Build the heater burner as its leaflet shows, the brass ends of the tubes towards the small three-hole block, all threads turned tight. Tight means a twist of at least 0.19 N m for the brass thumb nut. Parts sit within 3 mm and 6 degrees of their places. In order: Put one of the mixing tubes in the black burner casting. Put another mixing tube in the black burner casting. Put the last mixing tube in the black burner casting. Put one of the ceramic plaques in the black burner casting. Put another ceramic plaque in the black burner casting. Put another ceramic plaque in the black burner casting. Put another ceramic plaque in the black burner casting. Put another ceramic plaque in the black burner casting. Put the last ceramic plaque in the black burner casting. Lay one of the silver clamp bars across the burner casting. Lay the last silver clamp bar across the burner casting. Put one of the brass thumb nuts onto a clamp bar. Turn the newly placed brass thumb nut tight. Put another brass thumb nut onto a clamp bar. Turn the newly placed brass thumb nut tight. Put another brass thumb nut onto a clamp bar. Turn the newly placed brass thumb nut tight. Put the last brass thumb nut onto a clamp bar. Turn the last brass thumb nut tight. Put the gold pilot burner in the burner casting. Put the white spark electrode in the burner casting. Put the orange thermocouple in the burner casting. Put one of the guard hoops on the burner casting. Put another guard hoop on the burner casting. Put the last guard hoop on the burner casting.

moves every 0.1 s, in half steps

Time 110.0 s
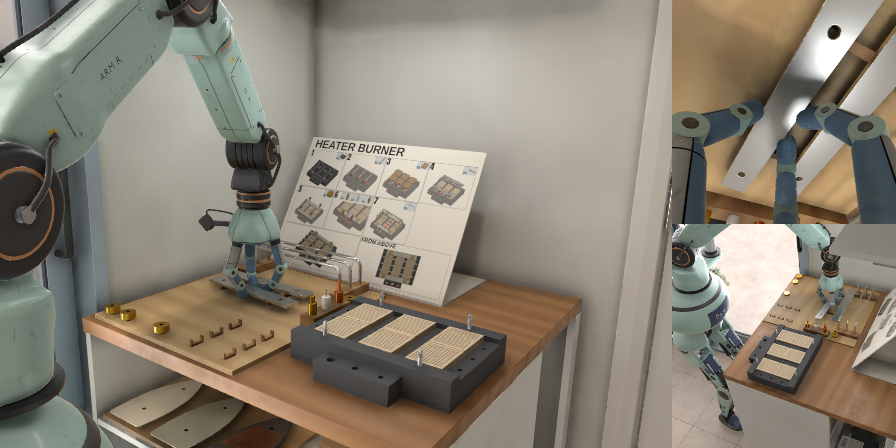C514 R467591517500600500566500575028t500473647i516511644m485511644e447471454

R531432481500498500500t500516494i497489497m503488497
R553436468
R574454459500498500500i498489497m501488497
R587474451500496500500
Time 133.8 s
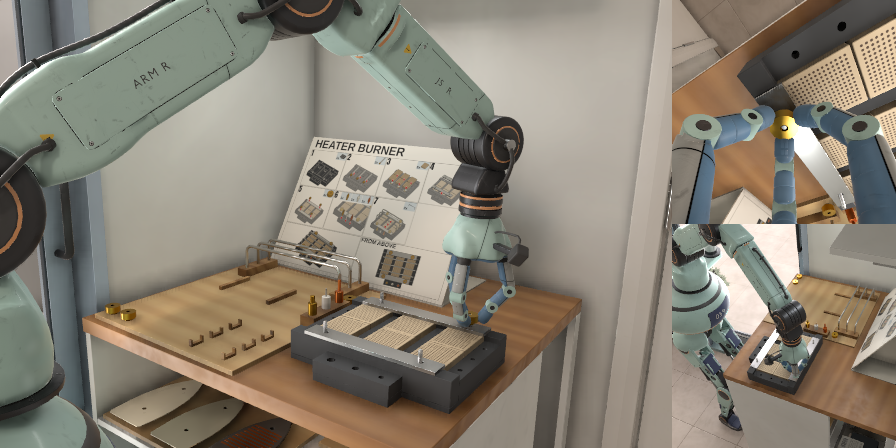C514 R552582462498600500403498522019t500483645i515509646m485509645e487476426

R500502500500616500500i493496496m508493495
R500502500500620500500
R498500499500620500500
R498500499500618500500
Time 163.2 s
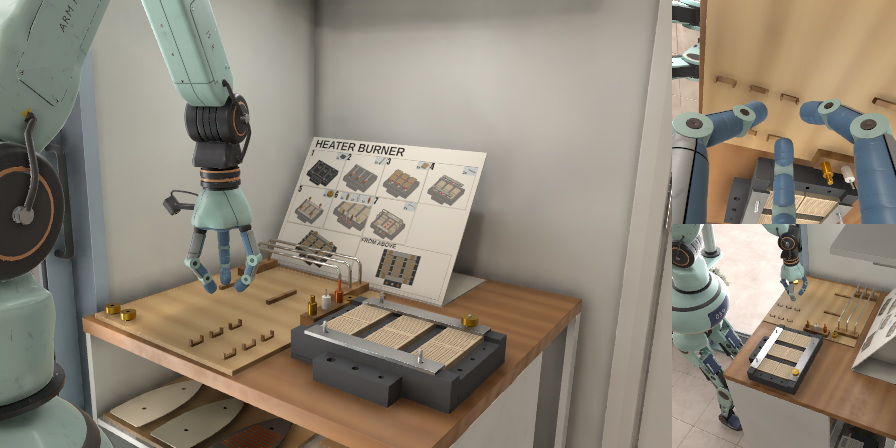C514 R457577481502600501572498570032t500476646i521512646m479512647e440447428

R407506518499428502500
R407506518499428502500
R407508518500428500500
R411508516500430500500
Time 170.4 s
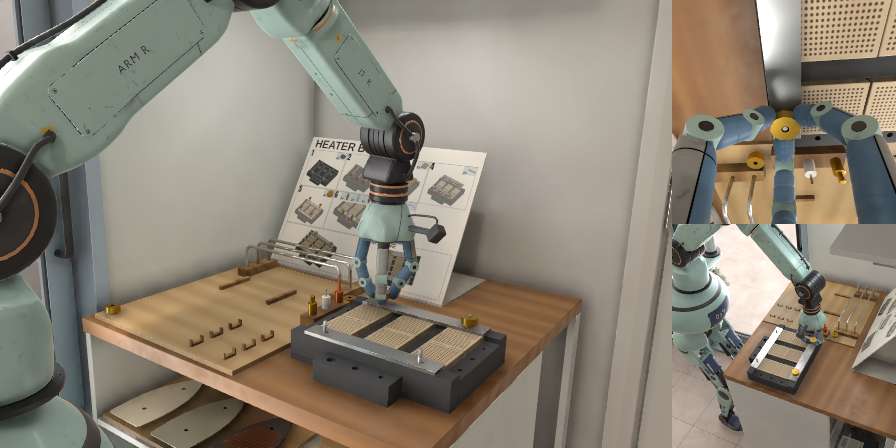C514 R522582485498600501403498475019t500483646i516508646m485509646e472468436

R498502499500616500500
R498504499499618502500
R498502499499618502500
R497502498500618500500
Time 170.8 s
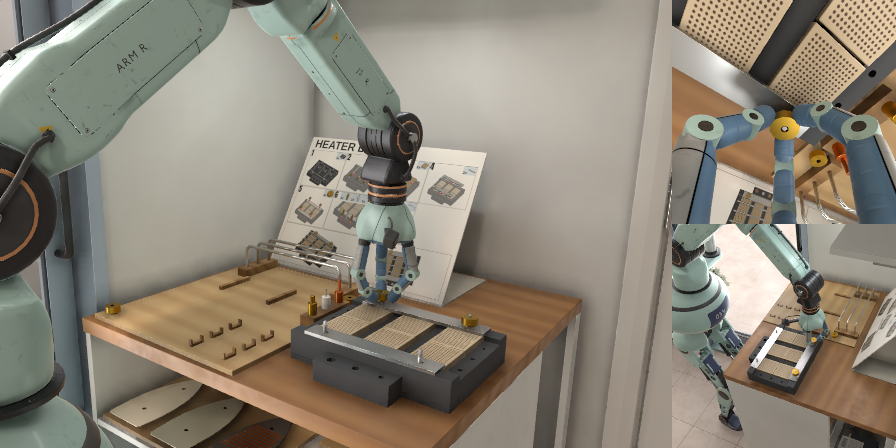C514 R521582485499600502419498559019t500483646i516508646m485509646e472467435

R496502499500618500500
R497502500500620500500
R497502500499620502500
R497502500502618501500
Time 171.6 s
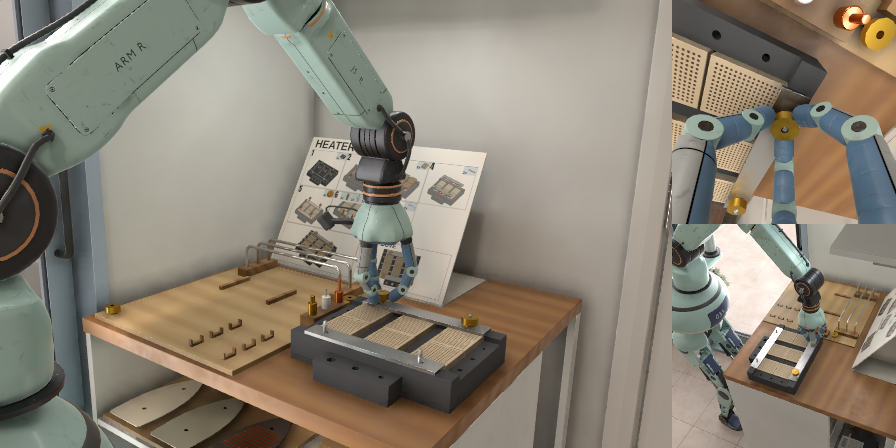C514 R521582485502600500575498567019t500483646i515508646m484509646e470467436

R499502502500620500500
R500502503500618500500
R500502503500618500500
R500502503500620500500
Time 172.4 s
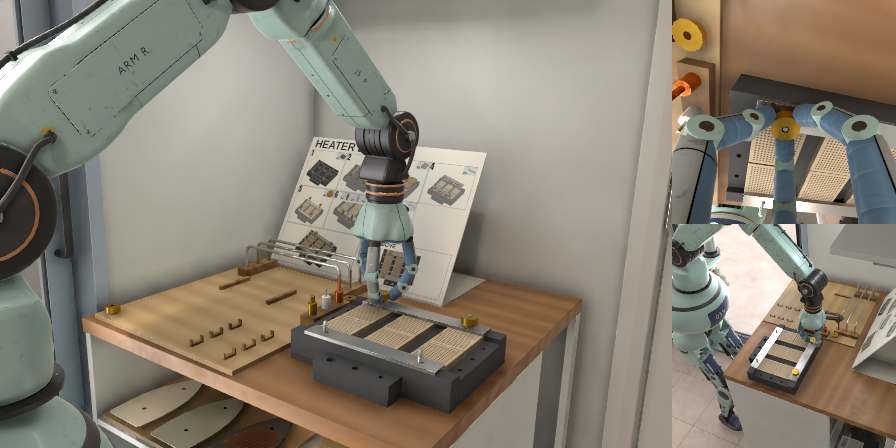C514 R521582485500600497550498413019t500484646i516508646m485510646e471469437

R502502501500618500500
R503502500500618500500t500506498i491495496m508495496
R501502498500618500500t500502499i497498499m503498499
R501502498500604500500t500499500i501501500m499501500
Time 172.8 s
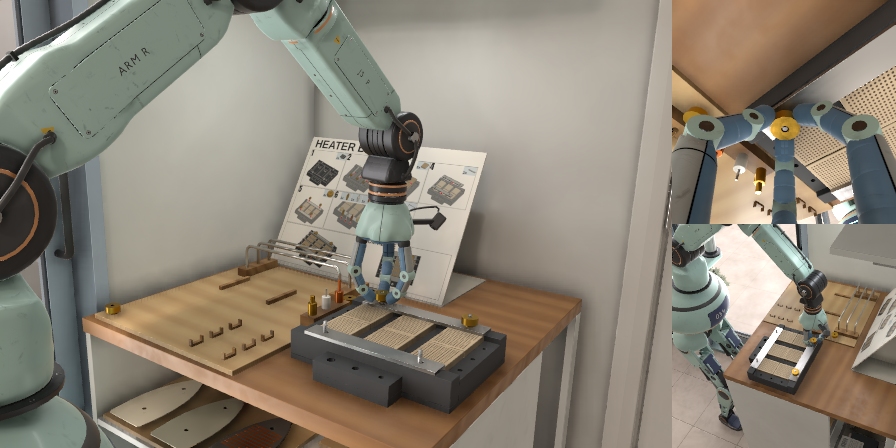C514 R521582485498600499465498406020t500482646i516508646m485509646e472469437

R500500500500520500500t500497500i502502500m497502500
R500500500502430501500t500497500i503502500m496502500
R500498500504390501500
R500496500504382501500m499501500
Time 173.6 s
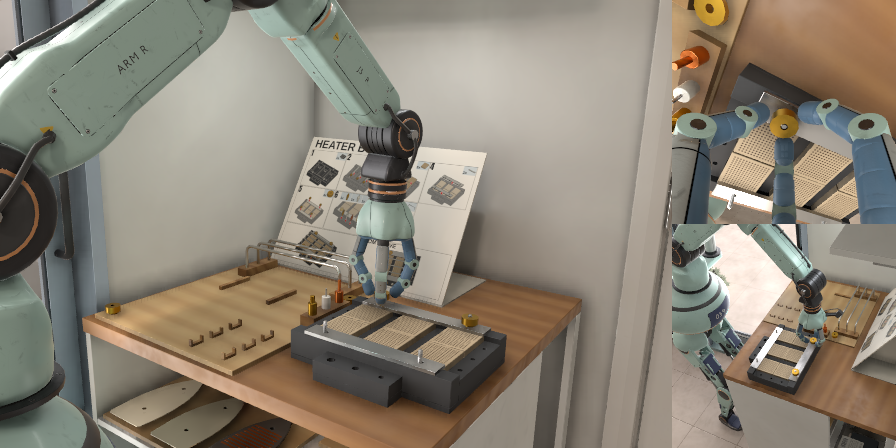C514 R521581485498600499585501448029t500477646i520511646m481511646e472468436

R500500500502378501500
R500500500503382500500
R500500500503380500500
R498500499502380501500
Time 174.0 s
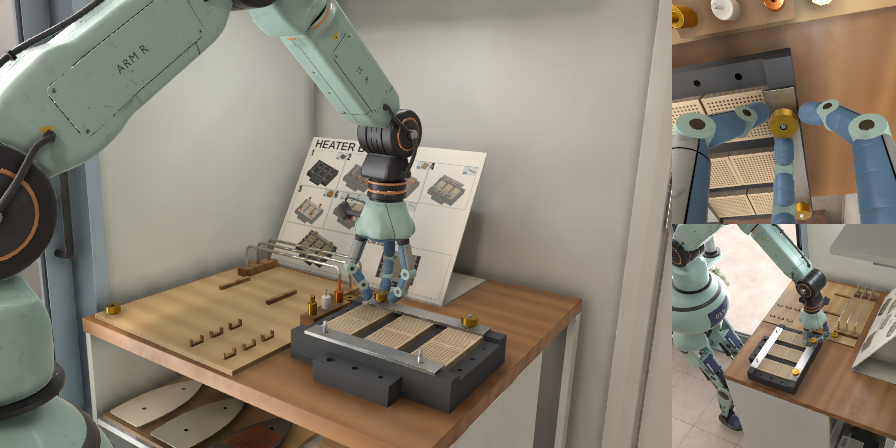C514 R521581485499600499594501535029t500477646i520511646m481511646e471468436

R498502499502382501500
R500500500503382500500
R500500500501382498500
R500500500501380498500
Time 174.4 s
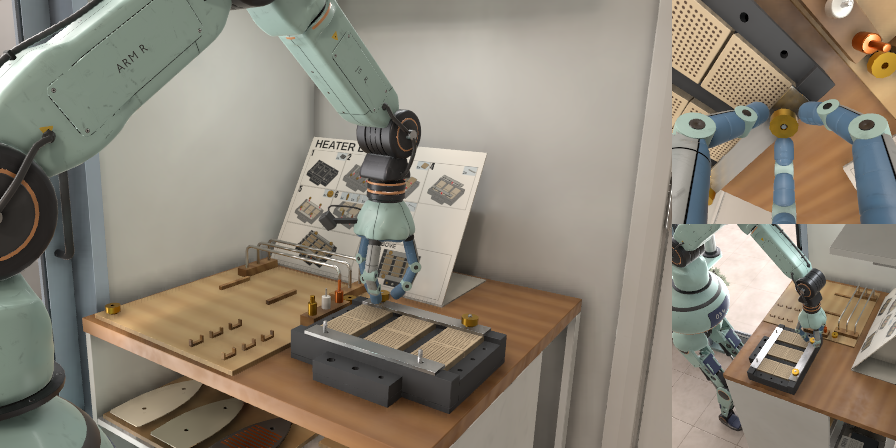C514 R521582485499600500531501595029t500477646i520511646m481511646e471468436

R500500500500380500500
R500500500500382500500
R500500500500382500500
R500500500501382498500
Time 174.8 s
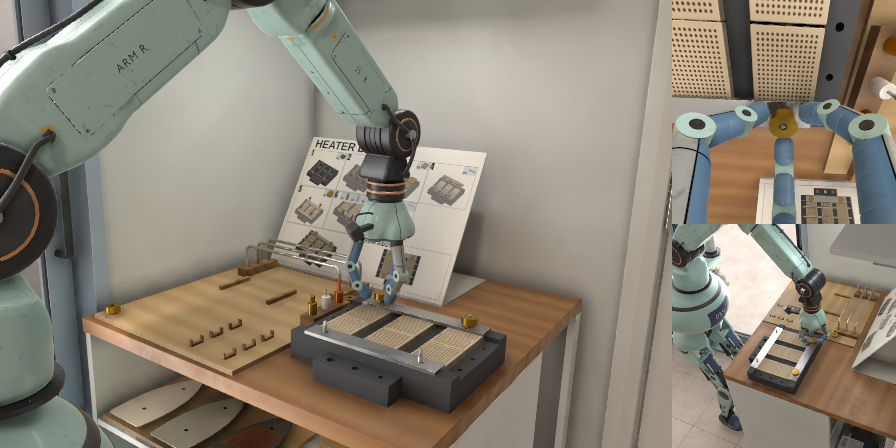C514 R521582485500600500446500584029t500477646i520511646m481511646e471468436

R500500500503380500500
R500500500500380500500
R500500500500382500500
R499500502501382498500t500505500i496498500m504498500
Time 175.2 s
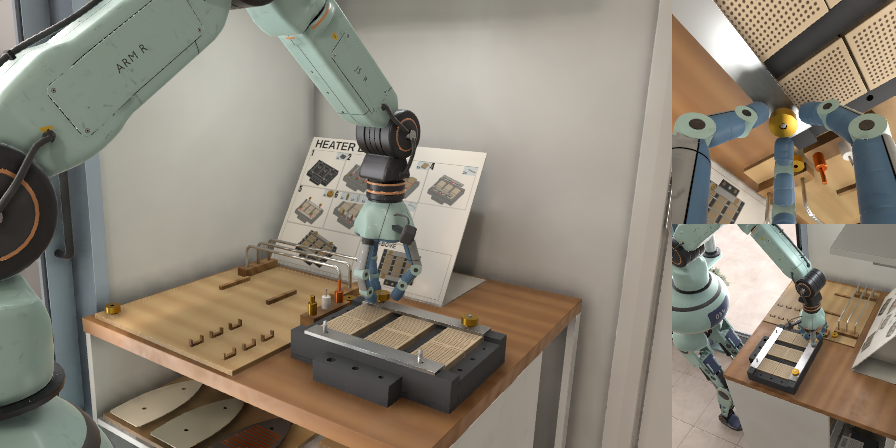C514 R521582485500600500400500510029t500477646i520511646m481511646e471468436

R500500500501380498500
R500500500500390500500i496498500
R500500500500432500500t500499500i496497500m504498500
R500500500500476500500t500503499i497498499m503498499
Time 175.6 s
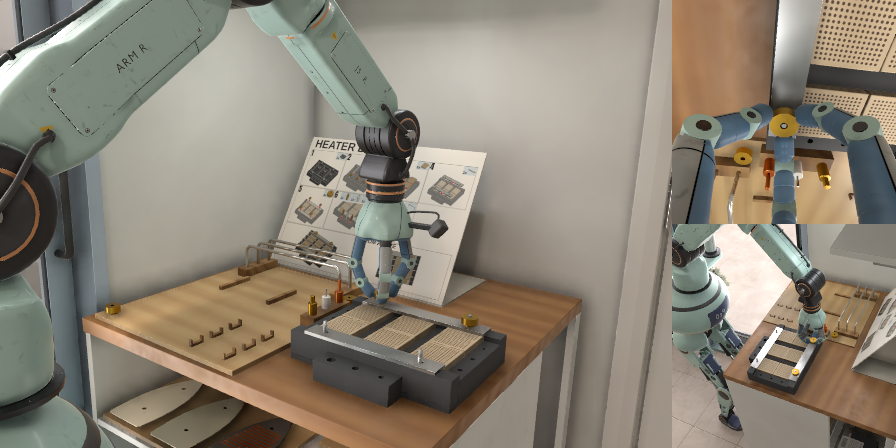C514 R521582485500600500414500448022t500480647i516510647m484509647e471467436

Rt500506497i493495496m507496496
Rt500510496i490494494m510494494
R502500501500508500500t500507497i492495495m508496496
R500500500500550500500t500505498i494496497m506497497
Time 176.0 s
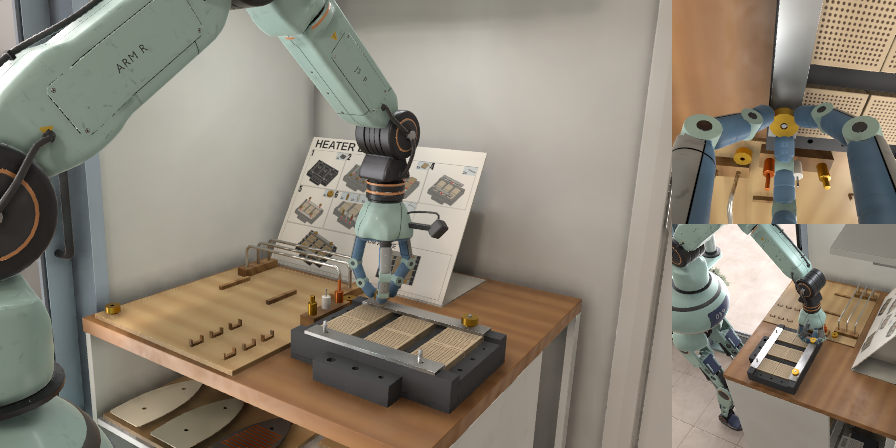C514 R521582485500600500411500454019t500482646i515509646m485509646e471468436

R500498500500596500500
R501498498500614500500m505496497
R501500498500620500500t500506497i492495496m507495496
R501500498500620500500t500507497i491495495m508494496
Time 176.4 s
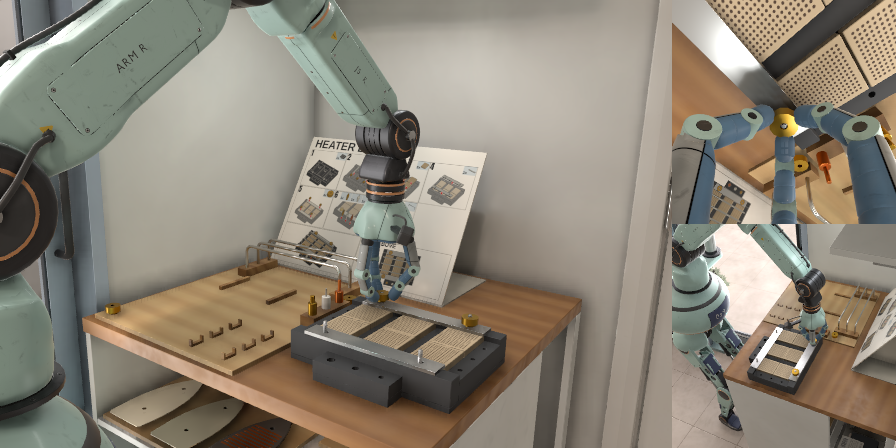C514 R521582485500600500407500537019t500482646i515509646m485509646e471467436

R500500500500620500500i490494495m509494495
R500500500500618500500
R500498500499618502500t500507497
R498498499499618502500i491495495
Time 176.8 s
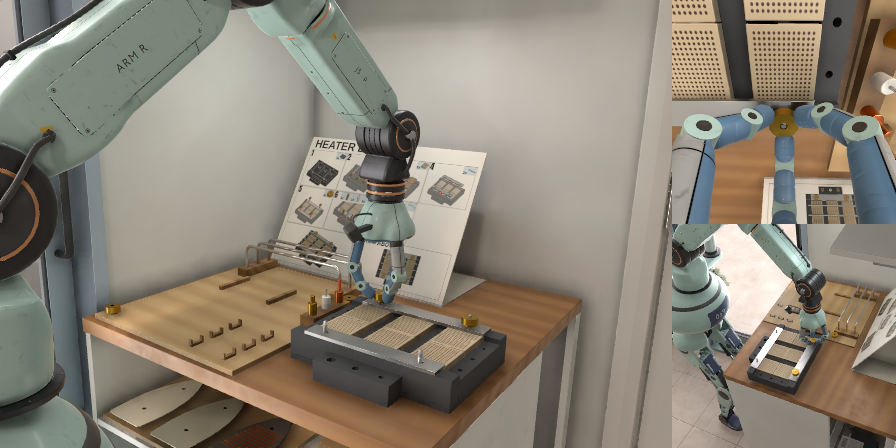C514 R521582485500600500471500596019t500482646i515509646m485509646e471468436

R498500499500620500500
R498500499500618500500
R498498499500618500500
R500498500500618500500
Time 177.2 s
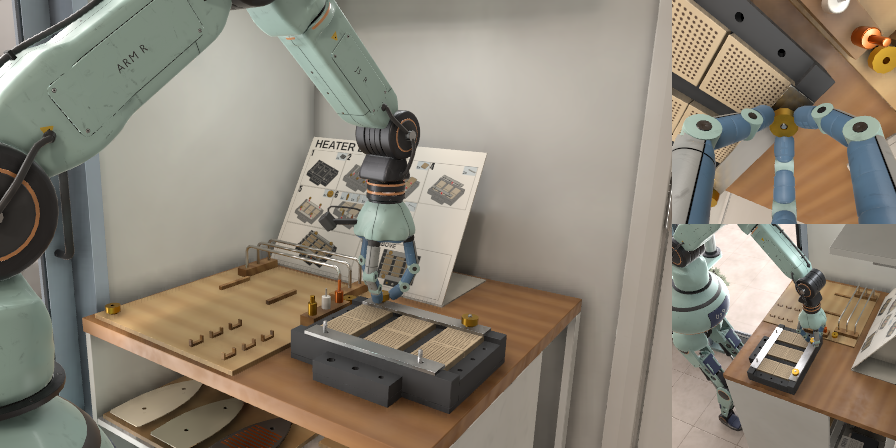C514 R521582485500600500556500583019t500482646i515510646m485509646e471468436

R500500500500622500500
R500500500500622500500
R499498502500618500500
R499498502500620500500
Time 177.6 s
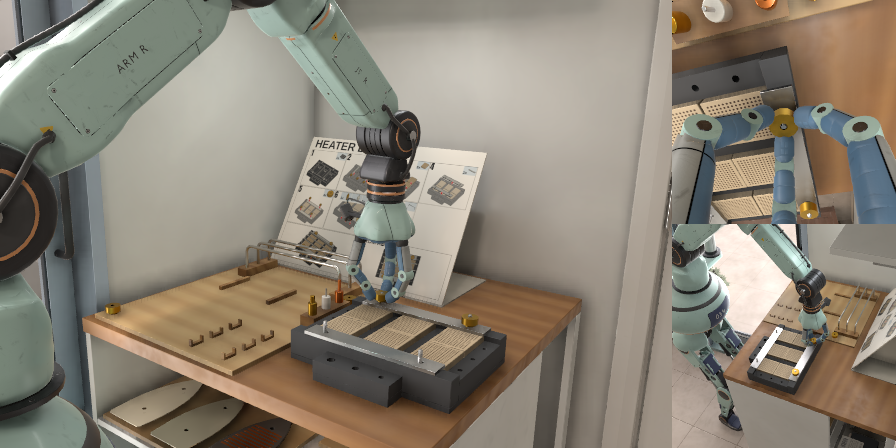C514 R521582485500600499600500507019t500482646i514510646m485509646e471468436

R499500502500618500500
R499500502500618500500
R499498502500620500500
R499498502501618498500
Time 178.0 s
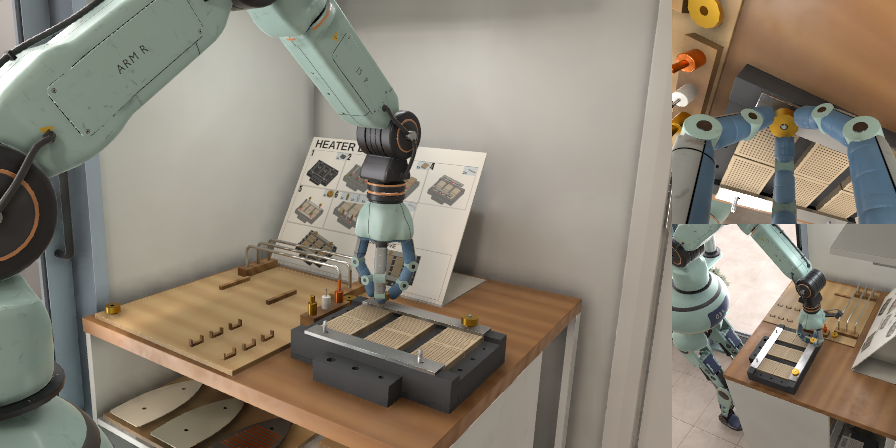C514 R521582485499600499568500427019t500482646i515510646m485509646e471468436

R500500500501620498500
R502500501500618500500
R502498501500620500500t500505498i493496497m507496497
R502500501500620500500t500502499i498499499m502499499
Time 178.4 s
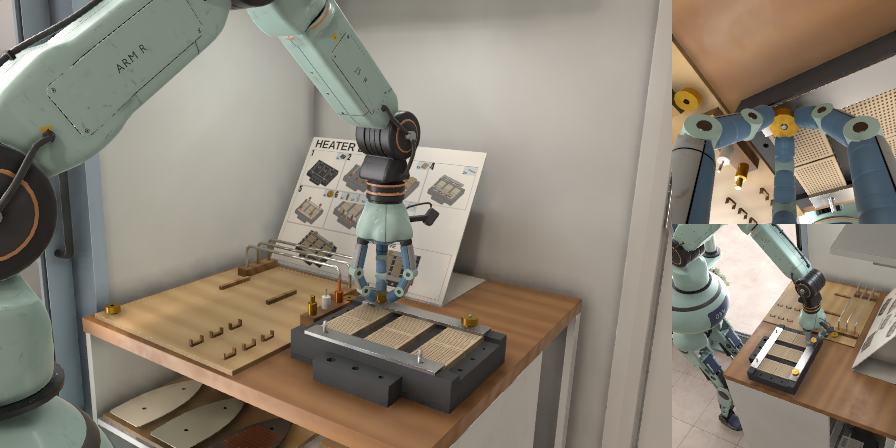C514 R521582485500600500486500401019t500482646i515510646m485509646e471468436

R502500501500604500500t500499500i501501500m499501500
R500500500500520500500t500497500i503502500m497501500
R500500500500430500500i502501500
R500500500500390500500
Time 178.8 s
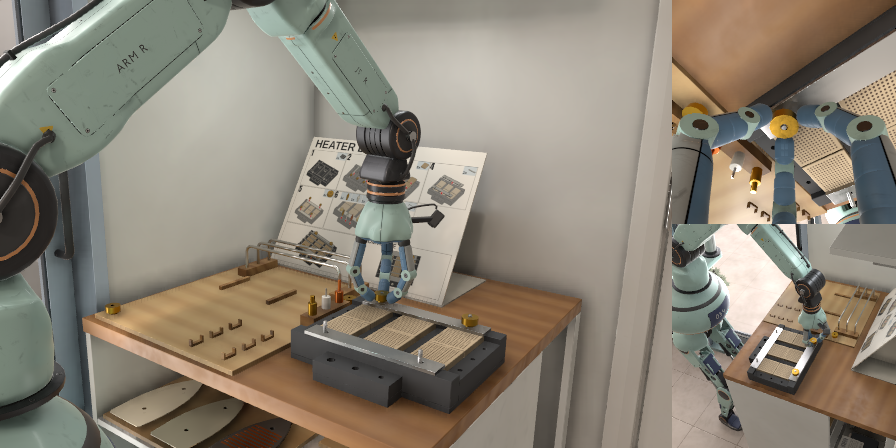C514 R521582485500600500490500401025t500480646i517511646m482511646e471468436

R500500500500382500500t500498500i501500500
R500500500500378500500i502500500m499501500
R500500500500380500500t500498501m498501501
R500500500500380500500i502500501
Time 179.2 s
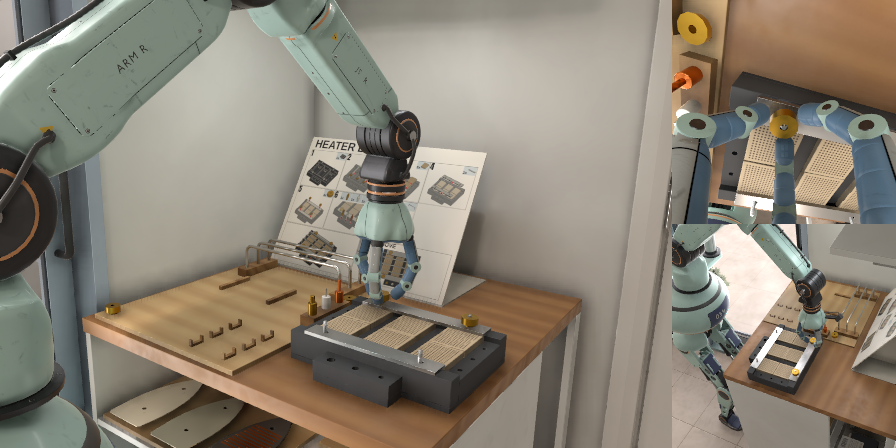C514 R521582485500600500572500431028t500478646i519511646m481511646e471468436

R500500500500382500500
R500500500500382500500
R500500500500380500500
R500500500500382500500
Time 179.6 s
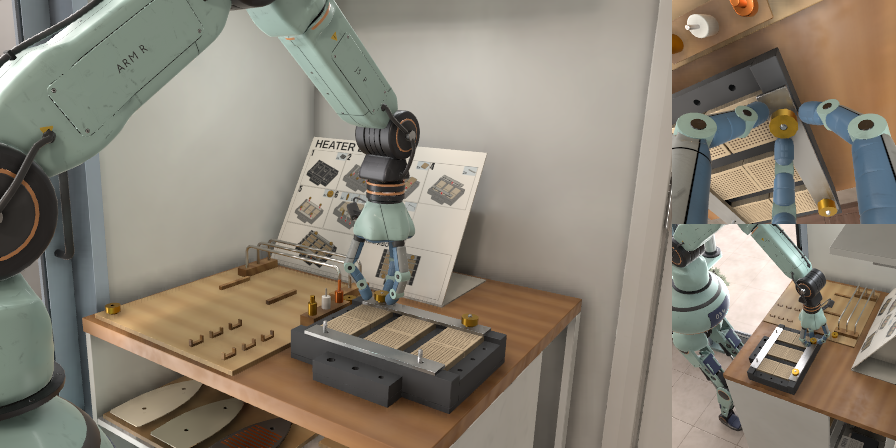C514 R521582485500600499599500513030t500477647i520511647m480512647e471468436

R500500500500382500500
R500500500500380500500
R500500500500380500500
R500500500500382500500
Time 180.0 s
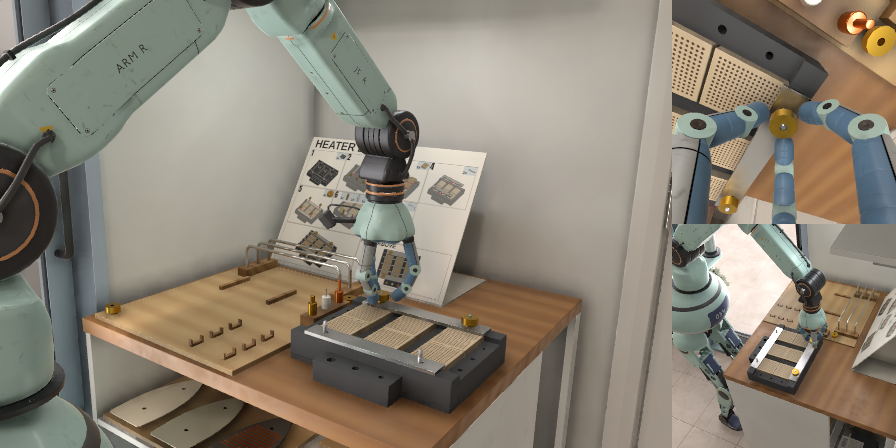C514 R521582485500600500552500585030t500477647i520511647m480512647e471468436

R500500500500380500500
R500500500500380500500
R500500500500382500500
R500500500500382500500
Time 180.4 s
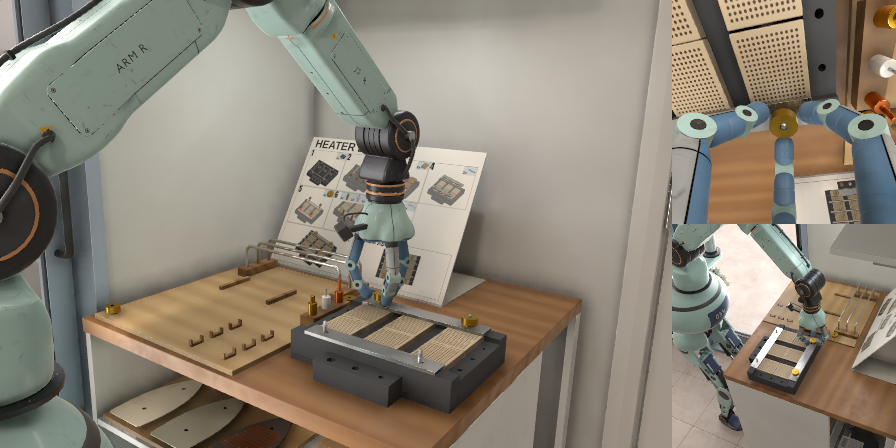C514 R521582485500600500466500594030t500477647i520511647m480512647e471468436

R500500500500380500500
R500500500500382500500
R500500500500380500500
R500500500500380500500
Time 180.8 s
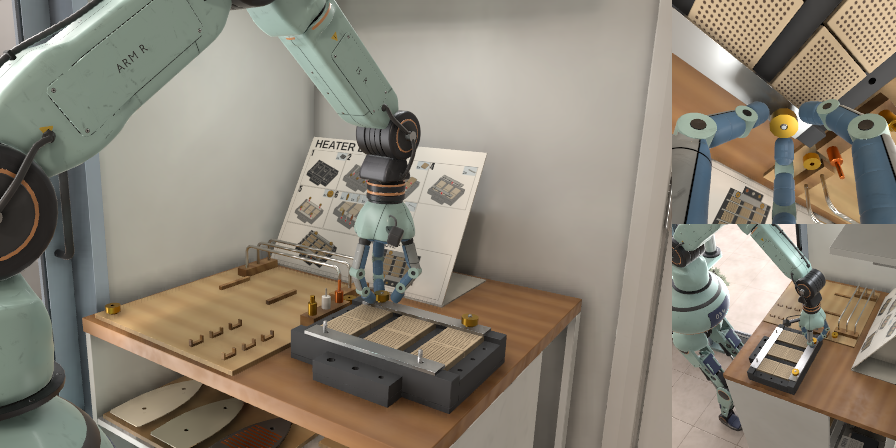C514 R521582485500600500405500532030t500477647i520511647m480512647e471468436

R500500500501382498500t500506500i495497500m504497500
R500500500501382498500
R500500500500388500500t500506500i495497500m505497500
R500500500500430500500t500502499i498499499m502499499
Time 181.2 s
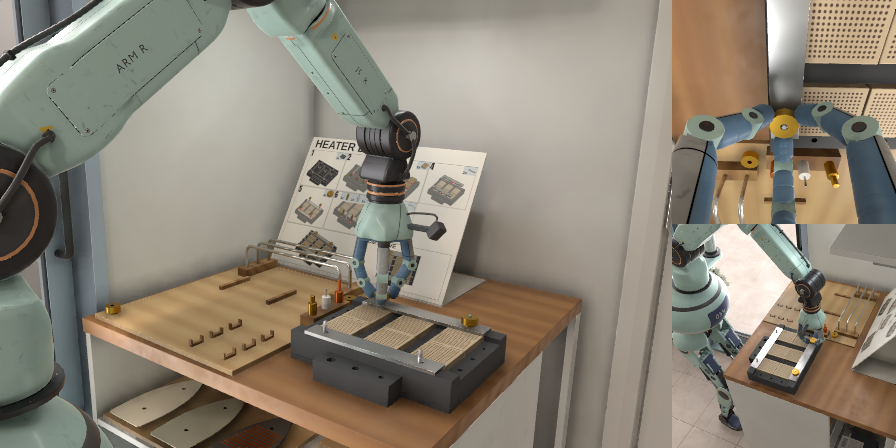C514 R521582485500600500412500452022t500482647i516510647m483509647e471468436

Rt500504498i495496497m506498497
Rt500507496i491493494m510495494
R500500500500500500500t500506497i493494496m508497496
Rm507497497
R500498500500508500500
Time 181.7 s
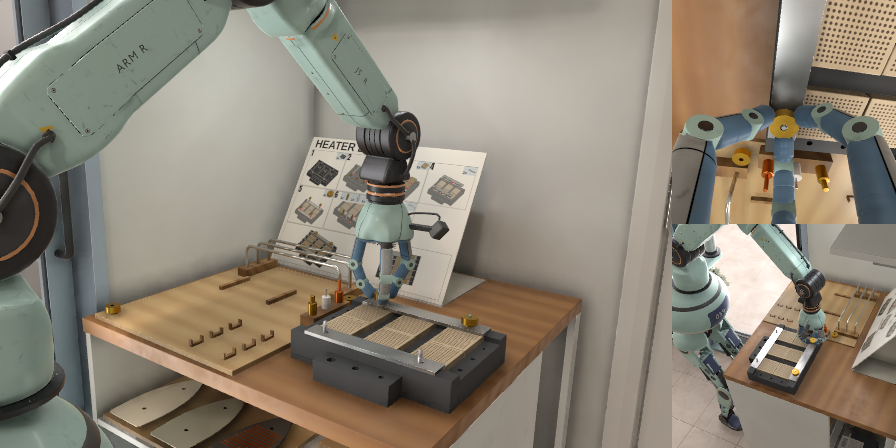C514 R521582485500600500415500448020t500482646i515510646m484509646e471468436

R500498500500550500500i494494497
R500498500500594500500
R500498500500614500500
R500498500500620500500t500507497i491495495m507494496
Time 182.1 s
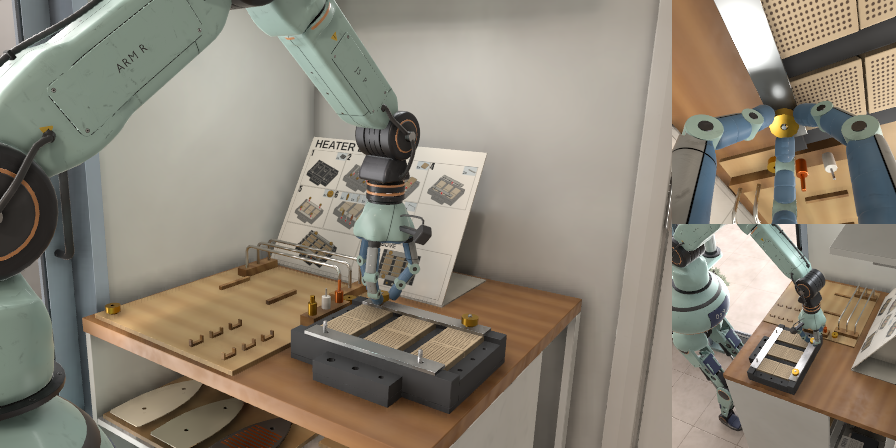C514 R521582485500600500400500504020t500482646i516508646m485510646e471468436

R500498500499618502500i490495495m508494496
R500498500499620502500t500508496i489495494m508493495
R500498500500620500500
R500498500500618500500
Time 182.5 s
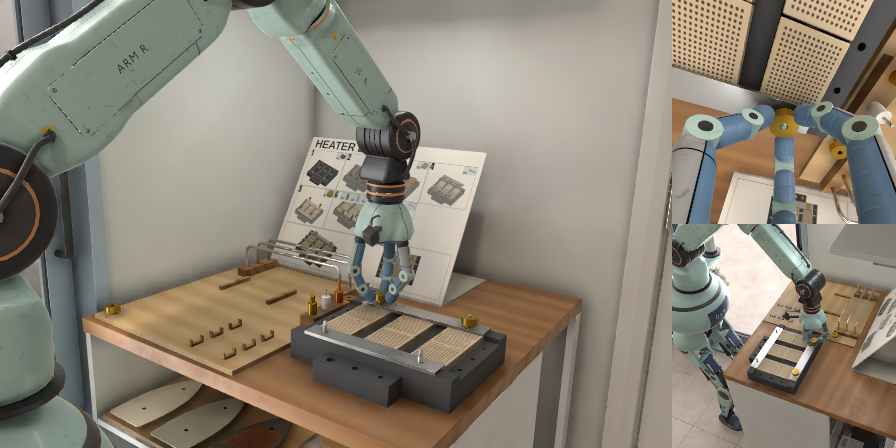C514 R521582485500600500441500581019t500482646i515509646m485509646e471468436

R500498500500618500500i490494495
R500498500500620500500
R500498500500620500500
R500498500499620502500
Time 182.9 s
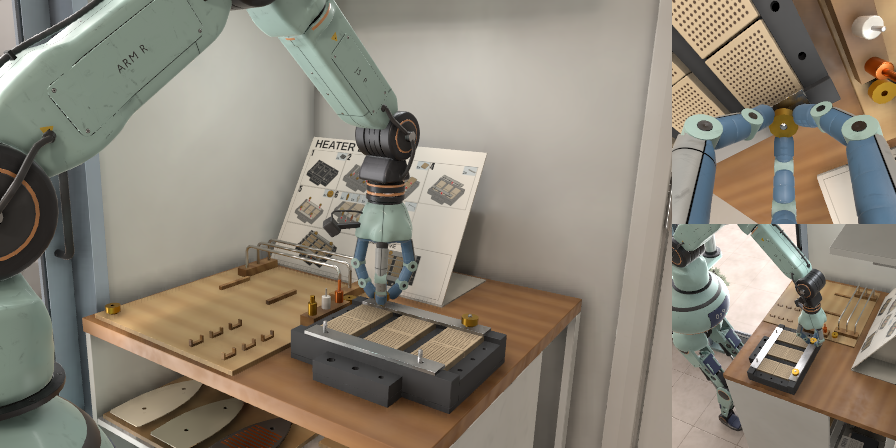C514 R521582485500600500526500597019t500482646i515508646m485509646e471468436

R500498500499620502500
R500498500500620500500
R498498499501620498500
R500498500500618500500
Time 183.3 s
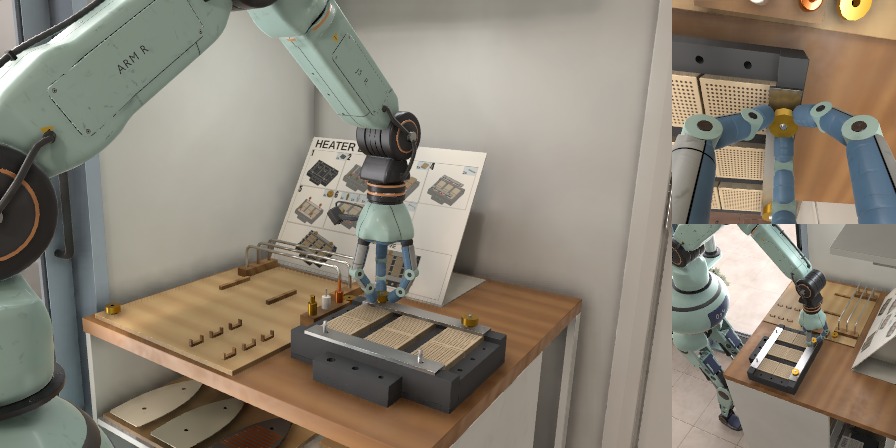C514 R521582485500600500592500540019t500482646i515508646m485509646e471468436

R499498502500620500500
R499498502500620500500
R499498502500618500500
R500498500500618500500
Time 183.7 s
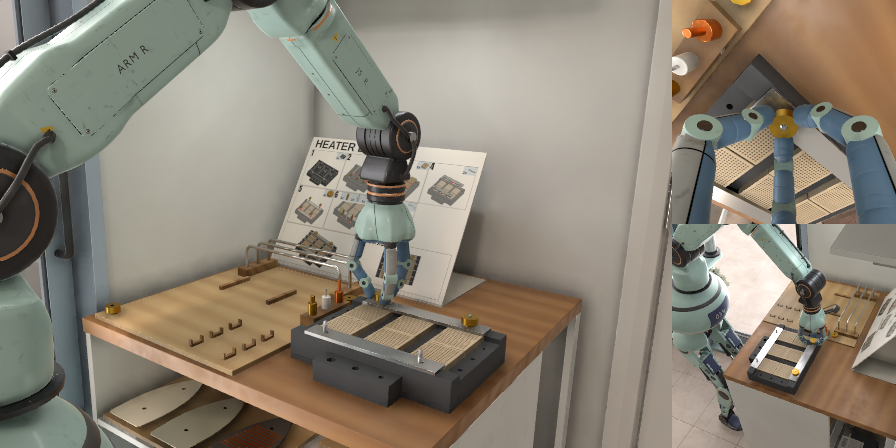C514 R521582485500600500589500454019t500482646i515509646m484509646e471468436

R500498500500622500500
R499496502500618500500
R499496502500620500500
R500498500501618498500t500506498i493495497m506495497
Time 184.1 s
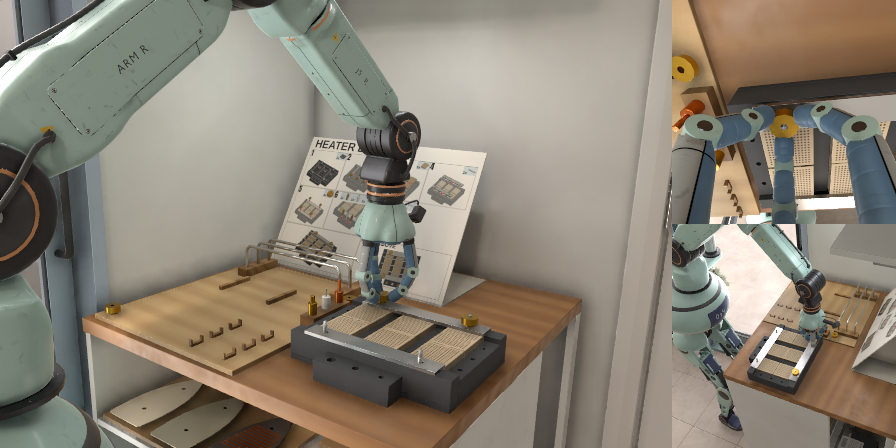C514 R521582485499600500519500402019t500483646i515509646m485509646e471468436

R502498501500620500500t500502499i497498499m502498499
R502496501500604500500t500499500i501501500m499500500
R502498501500518500500t500497500i502502500m497501500
R500498500500430500500t500497500i502502500
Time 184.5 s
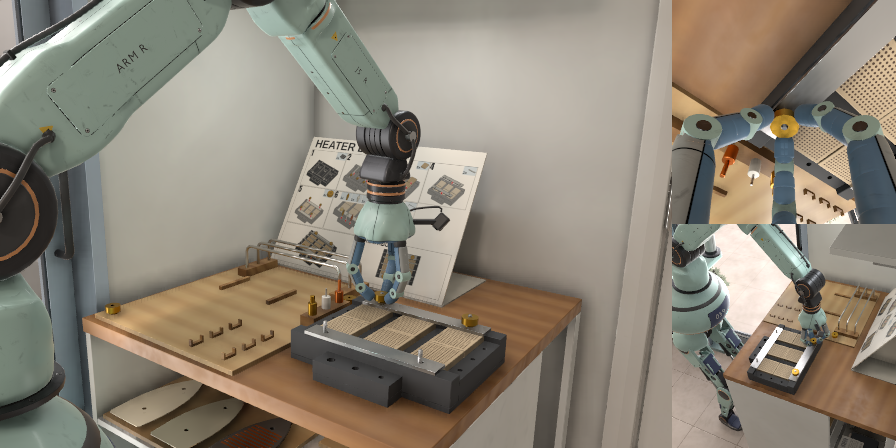C514 R521582485500600500462500408023t500481646i517510647m482510647e471468436

R498500499500390500500
R500500500500382500500
R500502500500380500500t500499500i502500500m499501500
R500502500500380500500t500498500
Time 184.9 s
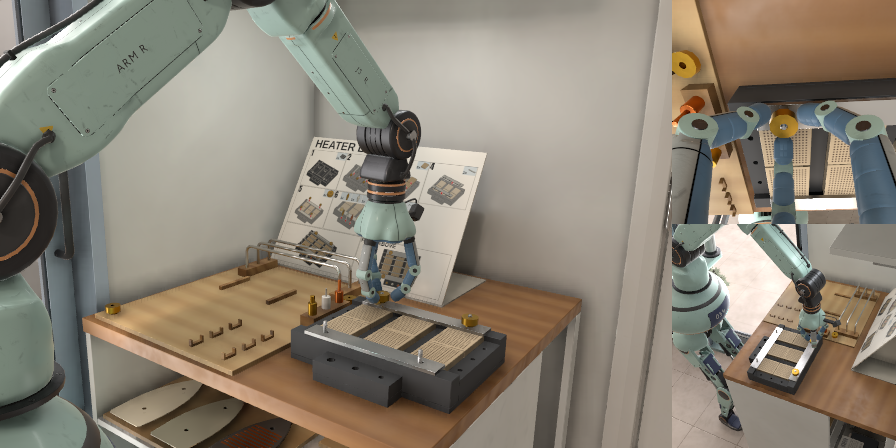C514 R521582485500600500545500411026t500479646i518511647m481510646e471468436

R500500500500382500500
R500500500500382500500i501501500
R500500500500380500500
R500500500500380500500
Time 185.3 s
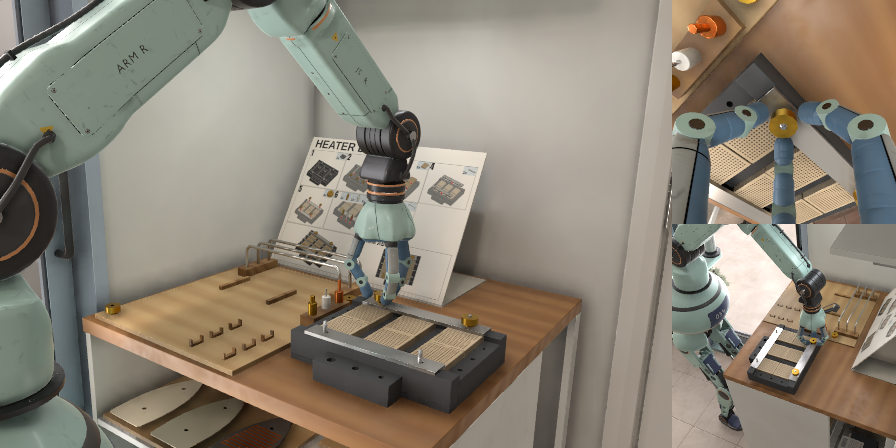C514 R521582485500600500598500480029t500477646i520511647m481511646e471468436

R500500500500382500500
R500500500500382500500
R500500500500382500500
R500500500500382500500
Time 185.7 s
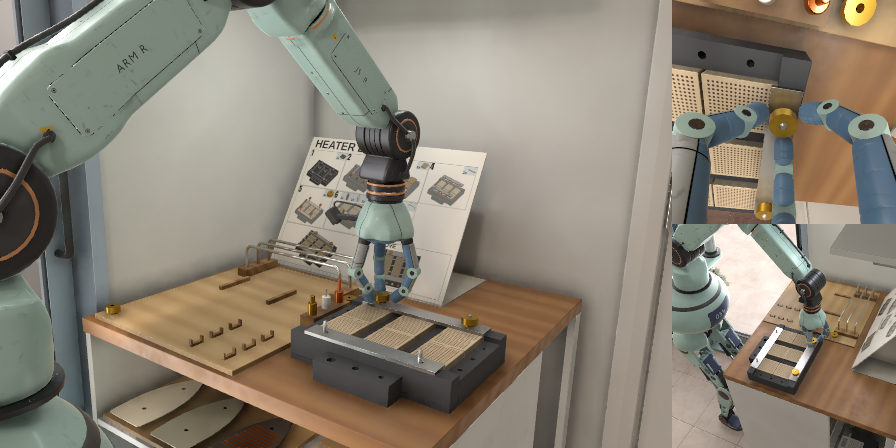C514 R521582485500600500577500564029t500477646i520512647m481511646e471468436

R500500500500382500500
R500500500500382500500
R500500500500380500500
R500500500500380500500
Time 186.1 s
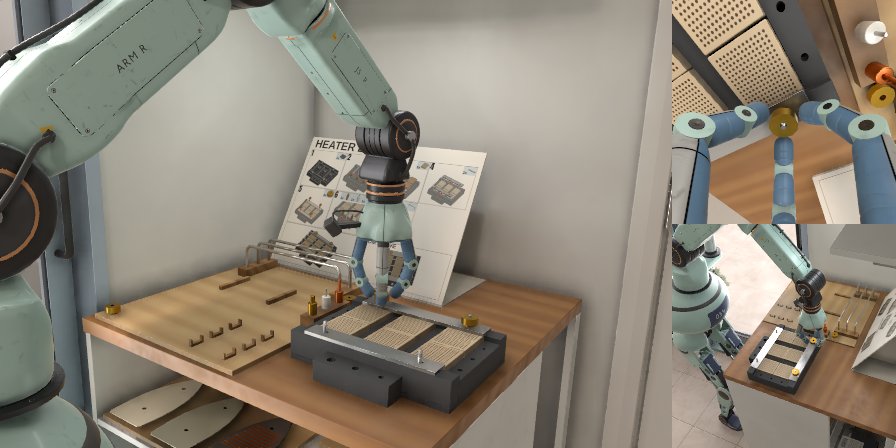C514 R521582485500600500499500600029t500477646i520512647m481511646e471468436

R500500500500380500500
R500500500500382500500
R500500500500382500500
R500500500500380500500
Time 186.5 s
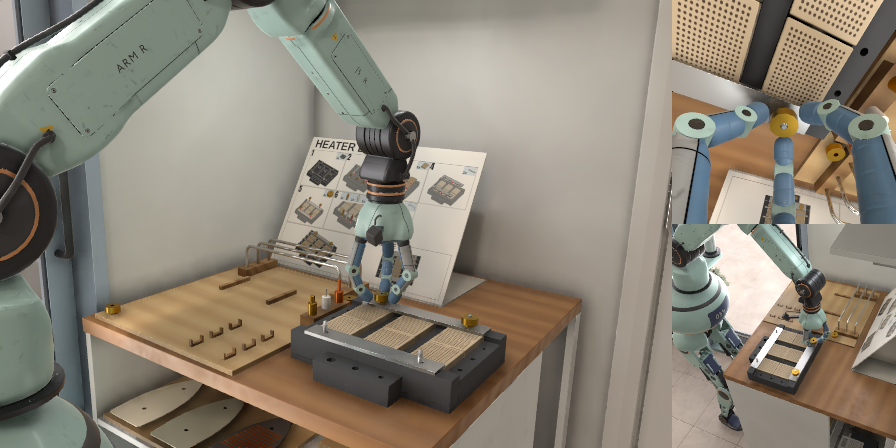C514 R521582485500600500421500561029t500477646i520512647m481511646e471468436

R500500500500382500500
R500500500500382500500t500504500i496497500m504498500
R500500500501380498500
R500500500501388498500t500504501i495497500
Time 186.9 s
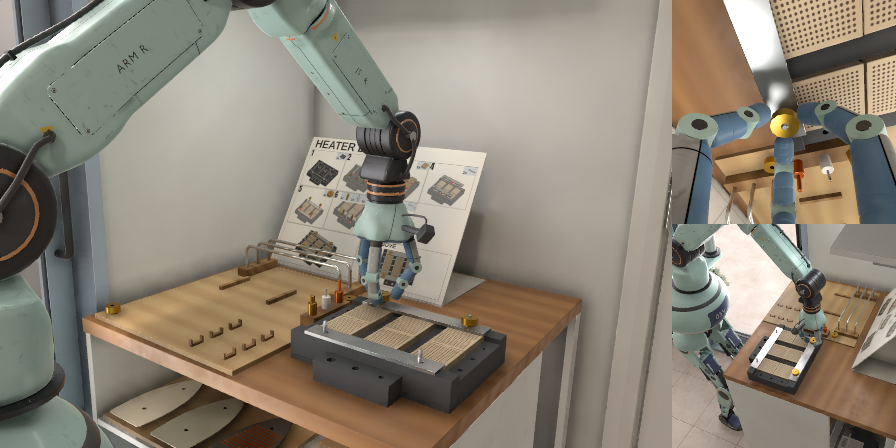C514 R521582485500600500403500476024t500480646i518510647m483510646e471468436

R500500500500432500500t500504500i496498499m504498500
R500500500500476500500t500501499i497498498m503499499
R500500500500496500500t500504498i493495496m507497497
Rt500507496i489492494m510494494
